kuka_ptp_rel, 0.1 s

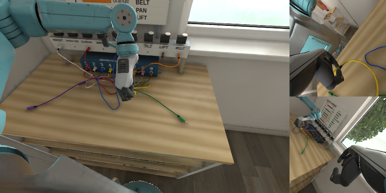R joints 82 96 -45 126 116 -55 -6, 433 -303 255, 16 23 -96, 76 59 27, 10, tips 17 29 106, 18 65 107, 6 44 74. L joints 114 46 -103 105 131 -85 -117, 417 174 106, 12 -19 -97, 97 23 7, 0, tips 18 -35 106, 19 -56 108, 7 -45 63. Torso joints 202. Base. Camera 183 29 447, 56 23 -79, 38 -92 0

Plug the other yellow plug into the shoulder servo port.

R: PTP_REL {A1 0.02, A2 0.12, A3 -0.01, A4 0.11, A5 0.05, A6 0.06, A7 0.00}
R: GRIP(10.8)
L: PTP_REL {A1 1.04, A2 4.41, A3 0.24, A4 -0.25, A5 -0.31, A6 -0.57, A7 3.09}
L: GRIP(0.0)
L: SET_thumb({thumb_x 1.0, thumb_y -0.7, thumb_z -0.5})
